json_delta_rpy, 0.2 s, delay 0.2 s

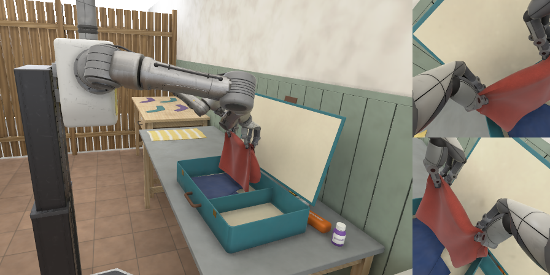R 734 -27 269, 9 4 -100, 91 40 10, 3, tips 16 35 134, 26 54 136, 5 55 136, -11 51 130. L 735 149 269, 10 1 -99, -99 -3 -10, 2, tips 16 -34 134, 25 -52 135, 7 -53 136, -12 -53 133. Base. Camera 57 -1065 685, 38 87 -30, 92 -38 5

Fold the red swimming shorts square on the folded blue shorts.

{"right": {"position": {"x": -14.8, "y": 0.7, "z": -8.9}, "rotation": {"roll": 0.5, "pitch": -0.6, "yaw": -0.3}, "grip": 0.00}, "left": {"position": {"x": -14.6, "y": 0.2, "z": -7.7}, "rotation": {"roll": 0.2, "pitch": -0.9, "yaw": -0.1}, "grip": 0.00}}
